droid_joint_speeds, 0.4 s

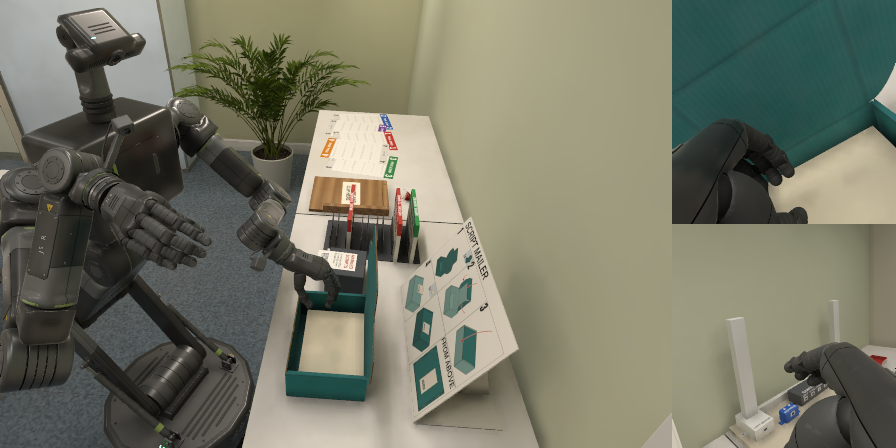R joints 58 41 -9 136 27 -105 80, 461 -270 489, 75 33 -57, 62 -66 43, 96, tips 15 -12 123, 21 106 124, 4 106 125, -13 107 122, -28 104 102. L joints 51 7 -59 95 0 -96 77, 544 -8 144, 25 -7 -97, -92 -33 -21, 29, tips 15 -24 125, 21 -68 125, 4 -68 125, -13 -68 122, -27 -70 109. Torso joints 326. Base. Camera 827 -668 877, -29 76 -58, 92 38 4

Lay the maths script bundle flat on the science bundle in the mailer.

[-0.01, 0.00, 0.01, 0.00, 0.00, 0.01, 0.00, 0.00, 0.000, 0.000, 0.000, 0.000, 0.000, 0.000, 0.000, 0.000, 0.000, 0.000, 0.000, 0.000, 0.000, 0.000, 0.000, -0.18, 0.71, 0.34, 0.62, 0.30, 0.12, -0.13, 0.72, 0.000, 0.001, 0.001, 0.002, -0.005, 0.001, 0.000, -0.002, 0.000, 0.000, 0.000, 0.000, 0.000, 0.000, 0.000, 0.000, 0.000, 0.000, 0.000]
